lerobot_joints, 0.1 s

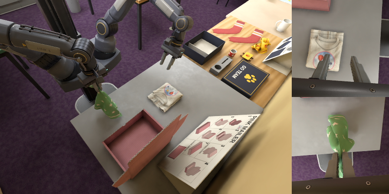R joints 6 25 39 98 -33 76 44, 423 -110 239, 0 0 -100, 0 -100 0, 8. L joints 18 30 13 76 -2 75 -96, 523 255 222, 0 -41 -91, -100 0 0, 41. Torso joints 504. Base. Camera 889 -253 832, -39 39 -83, 69 73 2
{"right_j1.pos": 5.7, "right_j2.pos": 24.8, "right_j3.pos": 38.5, "right_j4.pos": 98.3, "right_j5.pos": -33.4, "right_j6.pos": 75.8, "right_j7.pos": 44.0, "right_grip.pos": 7, "left_j1.pos": 17.9, "left_j2.pos": 29.9, "left_j3.pos": 13.1, "left_j4.pos": 76.1, "left_j5.pos": -2.4, "left_j6.pos": 75.0, "left_j7.pos": -96.1, "left_grip.pos": 38, "t1.pos": 504.1, "forward.pos": 0.0, "left.pos": 0.0, "turn_left.pos": 0.0}

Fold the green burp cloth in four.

{"right_j1.pos": 8.8, "right_j2.pos": 24.0, "right_j3.pos": 40.1, "right_j4.pos": 103.1, "right_j5.pos": -34.3, "right_j6.pos": 72.4, "right_j7.pos": 45.0, "right_grip.pos": 4, "left_j1.pos": 16.6, "left_j2.pos": 29.6, "left_j3.pos": 13.7, "left_j4.pos": 78.7, "left_j5.pos": -1.6, "left_j6.pos": 72.7, "left_j7.pos": -94.3, "left_grip.pos": 38, "t1.pos": 503.9, "forward.pos": 0.0, "left.pos": 0.0, "turn_left.pos": 0.0}
